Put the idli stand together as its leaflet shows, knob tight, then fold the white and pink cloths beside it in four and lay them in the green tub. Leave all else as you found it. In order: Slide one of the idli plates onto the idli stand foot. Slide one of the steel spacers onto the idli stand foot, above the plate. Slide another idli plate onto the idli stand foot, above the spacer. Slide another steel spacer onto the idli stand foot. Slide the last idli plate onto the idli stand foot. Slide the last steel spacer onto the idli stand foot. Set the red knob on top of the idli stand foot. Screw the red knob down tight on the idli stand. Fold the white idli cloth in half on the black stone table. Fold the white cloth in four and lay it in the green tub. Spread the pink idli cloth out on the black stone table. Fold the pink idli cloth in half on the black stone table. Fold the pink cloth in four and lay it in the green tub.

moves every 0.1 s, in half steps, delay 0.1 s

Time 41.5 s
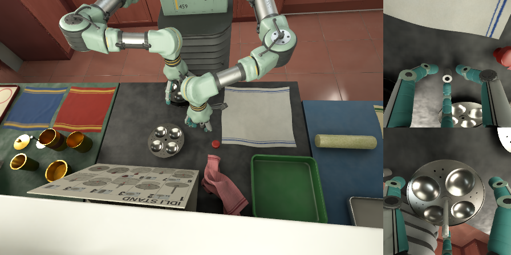C563 R469670384500600500400500502142t500409642i579545641m421545641e401597389 L491684344500600500557500418040t500528646i524486646m475486646e555616372

Lt500496500i496502500m503502500
Lt500496500m503502500
Lt500496500i496502500m503502500
Lt500496500i496502500m503502500
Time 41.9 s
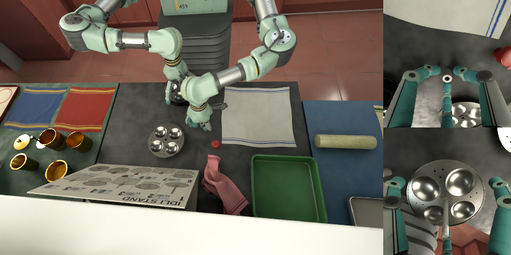C563 R469670384500600500400500502142t500409642i579545641m421545641e401597389 L491684344500600500557500418030t500522646i520489646m479488646e555616372

Lt500496500i496502500m503502500
Lt500496500i496502500m503502500
Lt500496500i496502500m503502500
Lt500496500i496502500m503502500
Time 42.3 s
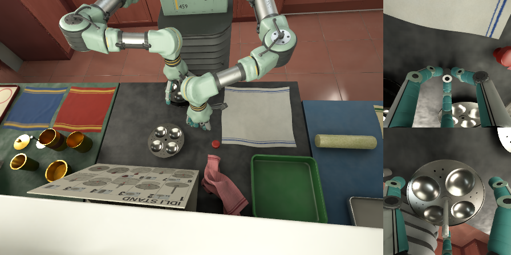C563 R469670384500600500400500502142t500409642i579545641m421545641e401597389 L491684344500600500557500418020t500517646i515491646m483490646e555616372

Lt500496500i496502500m504502500
Lt500501500i501500500
Lm504502500
Lt500496499i495504498m503501499
